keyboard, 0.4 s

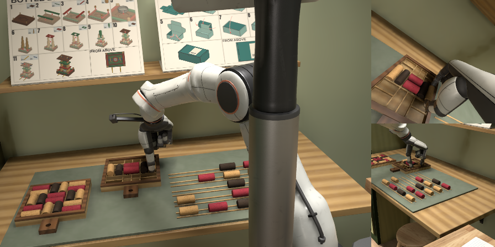R -147 577 1145, 0 100 -1, -8 1 100, 31, tips 21 30 177, 21 101 178, 9 64 91, -14 60 81, -31 59 74. Base. Camera 629, -2 36 93, 100 6 0

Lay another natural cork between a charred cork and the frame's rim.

> r7 s1 z8 thumb 0 -7 0 index 0 7 0 middle 0 -1 5 ring 0 -1 2 little -1 -1 2
